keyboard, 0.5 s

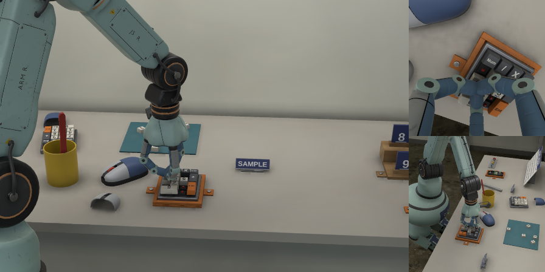R -81 752 1301, 0 100 0, 100 0 -9, 0, tips 0 -6 132, 5 3 132, -5 3 132. Base. Camera 1592, 0 45 89, 100 0 0

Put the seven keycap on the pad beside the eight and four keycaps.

> a1 r7 w9 i4 l3 z15 thumb 0 -8 6 index 9 6 10 middle -9 5 9
